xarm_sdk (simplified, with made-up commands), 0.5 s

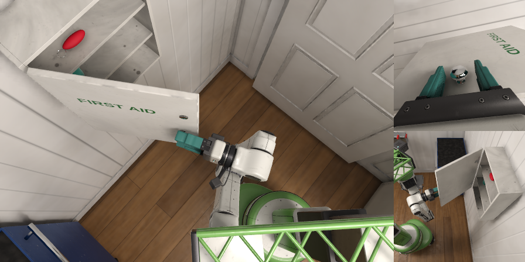R 428 -310 1435, 92 -40 0, 0 0 100, 61. Camera 393 -108 2309, -1 -25 -97, -100 6 0
arm.set_servo_cartesian([427.7, -309.9, 1435.1, 89.9, 0.0, 66.7])
arm.set_gripper_position(552)

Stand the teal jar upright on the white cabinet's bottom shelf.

arm.set_servo_cartesian([365.0, -296.9, 1437.3, 89.4, -0.2, 69.6])
arm.set_gripper_position(664)
